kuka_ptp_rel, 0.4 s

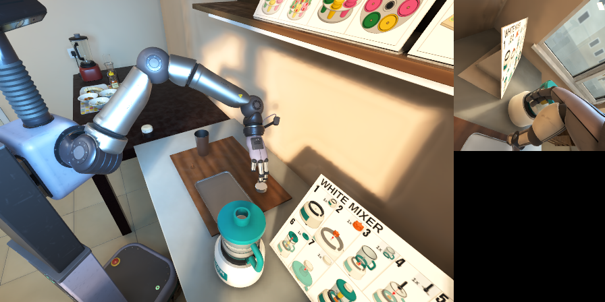R joints 137 12 -52 88 -12 -61 104, 319 -535 230, -1 0 -100, -83 -56 1, 63, tips 12 2 105, 20 77 105, 5 77 105, -8 34 55. Torso joints 756. Base. Camera -191 -677 726, 70 35 -62, 44 -90 -1

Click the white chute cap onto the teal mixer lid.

PTP_REL {A1 -11.80, A2 1.97, A3 7.92, A4 -9.04, A5 0.93, A6 4.91, A7 0.36}
GRIP(62.5)
